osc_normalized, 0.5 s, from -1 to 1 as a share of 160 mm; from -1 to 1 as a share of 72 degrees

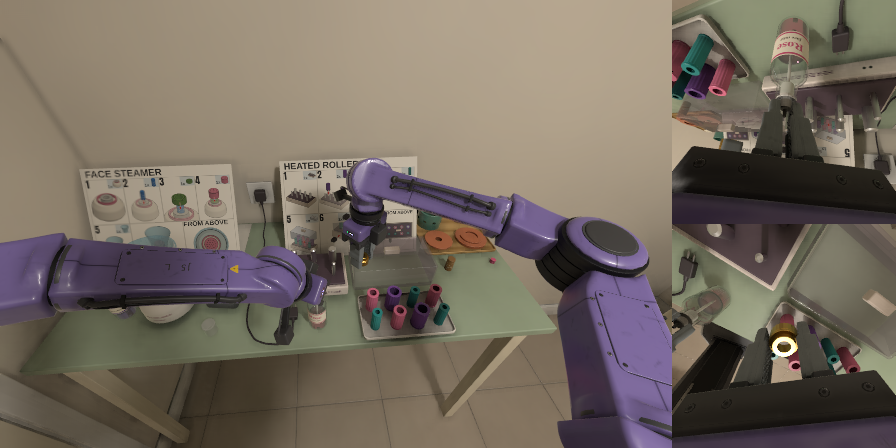R 540 -163 160, 0 0 -100, 58 -82 0, 30. L 491 -44 137, 46 -32 -83, 57 82 0, 11. Base. Camera 134 -17 617, 75 -15 -64, -20 -98 0

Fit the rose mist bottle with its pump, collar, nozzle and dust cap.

[0.000, 0.000, 0.000, 0.000, 0.000, 0.000, 0.99, 0.002, -0.001, -0.008, 0.000, 0.000, 0.000, 1.00, 0.000, 0.000, 0.000]
